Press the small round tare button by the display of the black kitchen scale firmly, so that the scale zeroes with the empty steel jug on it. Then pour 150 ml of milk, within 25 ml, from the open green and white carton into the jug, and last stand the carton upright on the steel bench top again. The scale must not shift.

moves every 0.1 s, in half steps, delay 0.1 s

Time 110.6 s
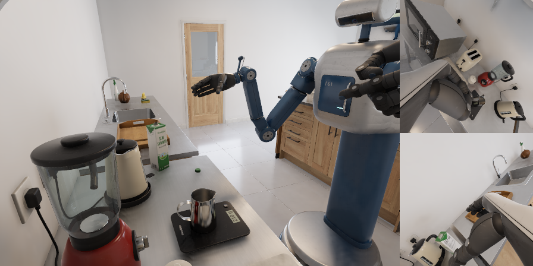C519 R507542550441538429422497563136t521485675i530648677m506649678r482650673l460647646e609623602 L579519366425548547529461587000t536433617i523423679m509438613r486443598l467446593e715555351

R498502499t500503501i500497501m500496500r500496500l500497501 L496506505496502501500t497502497i501506498m500500494r500500498
R489506494501502498500t500504501i500495501m500495500r500495500l500497502 L487518508489504501500
R483510488503502497500t500505501m500495500r500495500 L477530514483506501500m500499497
R476512482504502495500t500504501i500495500m500495500r500495500 L469538518480506502500i500501500
R474516477504502495500t500505501i500498500m500499500l500498501 L462548522476508503500
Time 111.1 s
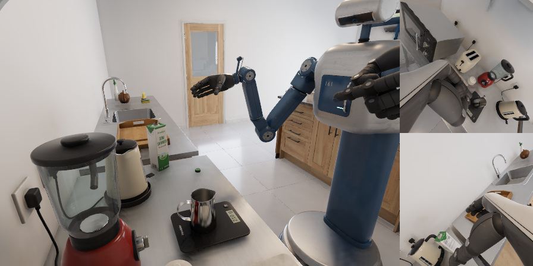C519 R505544549441539430423498563134t521489676i530643678m506645678r482645673l460644647e608622600 L576523367427551545532467589000t530437614i525432677m508438605r486443594l468445585e715556351

R468518475506504494500t500517503i500492502m500496501l500497502 L457556524470510501500
R465520470509504492500t500502500i500499500m500499500l501500500 L454562527468510502500
R460522467507504492500t500509502i500494501m500496500l500499501e471484478 L451564529466510502500
R456524465507504492500t500492498i500504499m500500499 L451566529466510502500
R454524465509506492500i500503499 L451564529465512504500
